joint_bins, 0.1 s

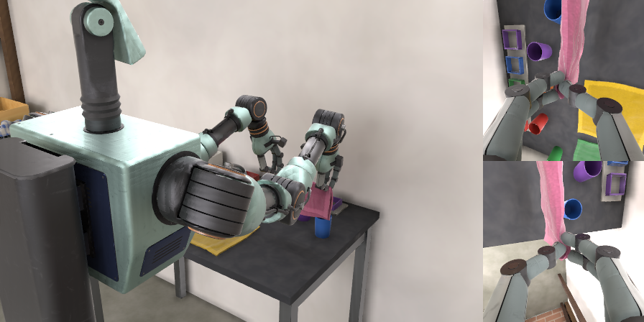R joints 60 -12 50 -1 -89 8, 742 -91 221, 34 14 -93, 94 -1 34, 0, tips 0 -6 143, 12 5 148, -12 11 143. L joints 60 -12 51 -1 -90 7, 740 91 223, 33 -14 -93, -94 1 -34, 0, tips 0 3 144, 12 -7 148, -12 -13 143. Torso joints 742. Base. Camera -453 -688 844, 74 56 -38, 60 -80 -1

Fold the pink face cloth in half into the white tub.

128 128 128 128 128 128 0 128 128 128 128 128 128 128 128 128 128 128 128 128 128 128 0 128 128 128 128 128 128 128 128 128 128 128 128 128
